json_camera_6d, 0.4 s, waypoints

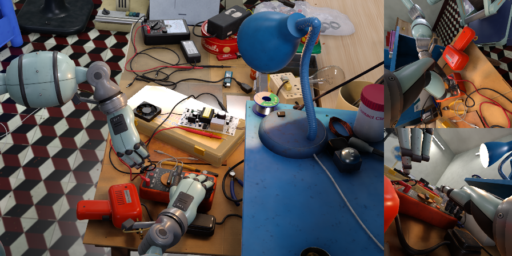R 8 155 1400, 27 15 95, 38 -92 4, 0, tips 64 91 86, 23 60 117, 5 63 123, -13 58 118. L -122 70 1418, 40 52 75, -16 -77 62, 6, tips 15 -32 124, 16 -63 125, 7 -43 74, -10 -40 66. Camera 1029, 6 -78 -62
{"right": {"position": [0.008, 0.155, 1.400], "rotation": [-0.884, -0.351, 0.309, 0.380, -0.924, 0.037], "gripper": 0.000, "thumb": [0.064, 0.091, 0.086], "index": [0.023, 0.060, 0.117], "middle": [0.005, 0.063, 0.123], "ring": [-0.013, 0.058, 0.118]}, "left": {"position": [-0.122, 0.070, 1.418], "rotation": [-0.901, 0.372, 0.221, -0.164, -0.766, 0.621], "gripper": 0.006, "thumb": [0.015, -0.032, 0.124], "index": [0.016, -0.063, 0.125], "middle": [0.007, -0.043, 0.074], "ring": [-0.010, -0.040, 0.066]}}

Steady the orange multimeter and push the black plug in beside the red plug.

{"right": {"position": [0.008, 0.159, 1.403], "rotation": [-0.882, -0.357, 0.307, 0.388, -0.921, 0.044], "gripper": 0.000, "thumb": [0.064, 0.092, 0.086], "index": [0.022, 0.061, 0.117], "middle": [0.005, 0.061, 0.123], "ring": [-0.012, 0.056, 0.117]}, "left": {"position": [-0.115, 0.077, 1.410], "rotation": [-0.930, 0.366, 0.035, -0.313, -0.839, 0.446], "gripper": 0.000, "thumb": [0.015, -0.033, 0.125], "index": [0.015, -0.064, 0.126], "middle": [0.007, -0.043, 0.074], "ring": [-0.010, -0.040, 0.067]}}
